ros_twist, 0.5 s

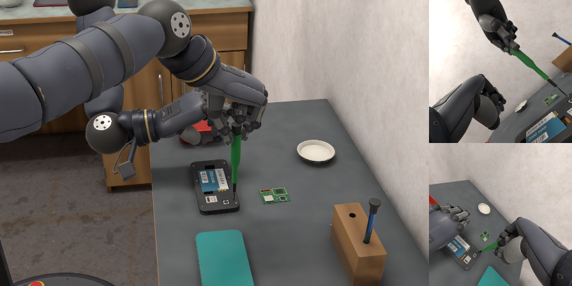R 491 -152 1026, 3 0 -100, 91 42 3, 2, tips 16 35 124, 17 59 125, 6 45 63, -10 43 56, -22 42 50. L 485 -38 959, 84 25 -49, -51 3 -86, 0, tips 21 -44 80, 18 -48 125, 6 -43 74, -10 -40 67, -22 -39 60. Base. Camera 509 -868 1489, -6 83 -56, 100 7 -1

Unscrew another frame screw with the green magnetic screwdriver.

right_twist: {linear: {x: -0.002, y: -0.002, z: 0.000}, angular: {x: 0.00, y: -0.02, z: -1.40}}
right_gripper: {position: 0.000}
right_thumb: {thumb_x: 0.000, thumb_y: 0.000, thumb_z: 0.000}
right_index: {index_x: 0.000, index_y: 0.000, index_z: 0.000}
right_middle: {middle_x: 0.000, middle_y: 0.000, middle_z: 0.000}
right_ring: {ring_x: 0.000, ring_y: 0.000, ring_z: 0.000}
right_little: {little_x: 0.000, little_y: 0.000, little_z: 0.000}
left_twist: {linear: {x: 0.000, y: 0.000, z: 0.000}, angular: {x: 0.00, y: 0.00, z: 0.00}}
left_gripper: {position: 0.000}
left_thumb: {thumb_x: 0.000, thumb_y: 0.000, thumb_z: 0.000}
left_index: {index_x: 0.000, index_y: 0.000, index_z: 0.000}
left_middle: {middle_x: 0.000, middle_y: 0.000, middle_z: 0.000}
left_ring: {ring_x: 0.000, ring_y: 0.000, ring_z: 0.000}
left_little: {little_x: 0.000, little_y: 0.000, little_z: 0.000}
cmd_vel: {linear: {x: 0.000, y: 0.000}, angular: {z: 0.000}}
